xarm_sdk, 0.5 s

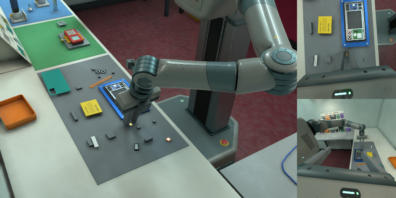R 468 -99 341, -21 91 -37, 96 11 -27, 128. L 566 329 18, 2 -33 -94, -100 -8 1, 18. Base. Camera 934 1023 754, -41 -66 -63, -86 51 4
right.set_servo_cartesian([468.3, -99.4, 341.5, -143.7, -62.8, 63.5])
right.set_gripper_position(850)
left.set_servo_cartesian([566.2, 329.3, 17.6, 179.7, -19.5, -85.5])
left.set_gripper_position(120)
base.move(0.0, 0.0, 0.0)

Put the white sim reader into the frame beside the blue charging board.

right.set_servo_cartesian([468.3, -99.5, 341.4, -143.8, -62.9, 63.6])
left.set_servo_cartesian([566.4, 330.3, 17.1, 179.9, -19.4, -85.5])
left.set_gripper_position(41)
